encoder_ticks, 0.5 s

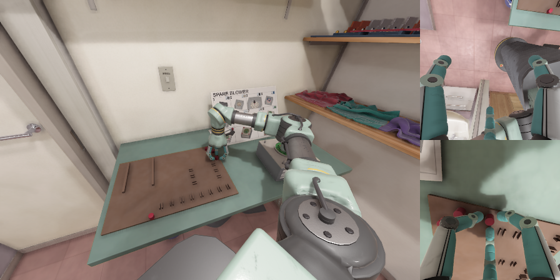R joints 77 68 -78 95 -130 110 31, 466 -446 30, 0 0 -100, -77 63 0, 29, tips 0 -22 146, 20 11 147, -20 11 147. L joints 131 54 -83 116 -109 148 -66, 319 265 347, 0 0 -100, 22 -98 0, 142, tips 0 82 147, 71 -41 147, -71 -41 147. Torso joints 327. Base. Head -42 36. Camera 90 -59 527, 60 -54 -59, -67 -74 0
2920,2823,1163,3134,564,3295,2400,29,0,-22,146,20,11,147,-20,11,147,3535,2665,1103,3371,813,3734,1302,142,0,82,147,71,-41,147,-71,-41,147,327,0,0,2048,1571,2457

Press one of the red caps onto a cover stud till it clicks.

2914,2822,1164,3133,565,3288,2403,19,0,-18,146,15,8,147,-15,8,147,3535,2665,1103,3371,813,3734,1302,142,0,82,147,71,-41,147,-71,-41,147,327,0,0,2048,1571,2457
